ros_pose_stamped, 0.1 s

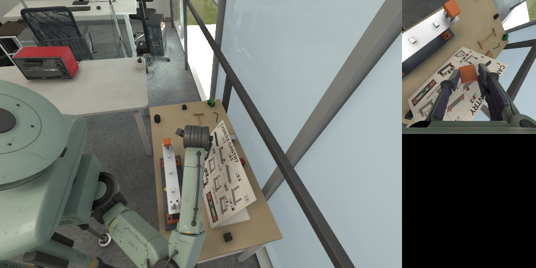R 592 158 323, 14 52 -84, 54 67 51, 39. Base. Camera 506 -305 939, 12 64 -76, 99 -14 4
pose: {position: {x: 0.5918, y: 0.1582, z: 0.3234}, orientation: {x: -0.291, y: -0.914, z: -0.282, w: 0.014}}
gripper: {position: 0.0389}
base: {forward: 0.0000, left: 0.0000, turn_left: 0.000}

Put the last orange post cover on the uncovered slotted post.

pose: {position: {x: 0.5649, y: 0.1199, z: 0.3111}, orientation: {x: -0.375, y: -0.876, z: -0.295, w: 0.072}}
gripper: {position: 0.0281}
base: {forward: 0.0000, left: 0.0001, turn_left: 0.000}
